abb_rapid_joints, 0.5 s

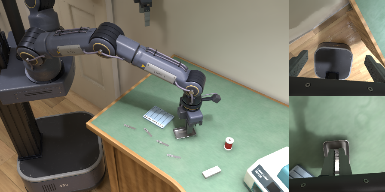R joints 29 60 -7 41 -11 69 -31, 575 -533 23, 0 0 -100, 4 -100 0, 7. L joints -39 46 -17 70 -6 73 28, 519 -4 208, 0 0 -100, 0 -100 0, 110. Torso joints 499. Camera 268 -1273 926, 14 72 -68, 98 -20 -2
T_ROB_R: MoveAbsJ [28.8,60.1,-7.2,40.7,-11.5,69.0,-30.9], vmax, fine, tool0;
T_ROB_R: g_MoveTo 6.9;
T_ROB_L: MoveAbsJ [-38.7,46.5,-17.2,70.3,-5.9,73.4,27.8], vmax, fine, tool0;
T_ROB_L: g_MoveTo 110.0;
Set_torso [499.3];

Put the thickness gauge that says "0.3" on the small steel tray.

T_ROB_R: MoveAbsJ [29.0,60.9,-7.2,40.8,-11.4,67.9,-30.9], vmax, fine, tool0;
T_ROB_R: g_MoveTo 0.0;
